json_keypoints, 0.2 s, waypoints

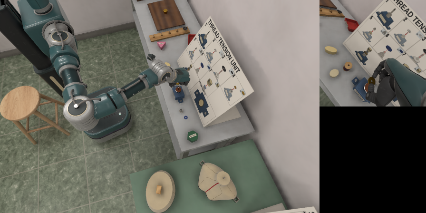R 468 -432 884, 0 1 -100, 99 13 0, 9, tips 18 30 107, 18 62 108, 7 45 63, -10 43 56, -22 42 51. Base. Camera 194 -883 1690, 16 42 -89, 90 -43 -5
{"arm": {"points": [468.2, -433.2, 1004.5, 453.6, -434.3, 884.5, 482.0, -430.6, 884.4], "thumb": [18.0, 29.8, 106.9], "index": [17.7, 62.2, 108.3], "middle": [6.5, 44.7, 62.8], "ring": [-10.1, 42.6, 56.1], "little": [-22.0, 41.7, 51.0]}, "base": [0.0, 0.0, 0.000]}

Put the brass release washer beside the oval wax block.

{"arm": {"points": [473.5, -387.6, 1004.7, 463.1, -388.2, 884.8, 482.9, -385.6, 884.7], "thumb": [17.9, 34.7, 103.8], "index": [18.8, 55.3, 105.1], "middle": [6.5, 44.6, 62.4], "ring": [-10.2, 43.2, 55.8], "little": [-21.6, 41.9, 51.2]}, "base": [0.2, 0.0, 0.000]}
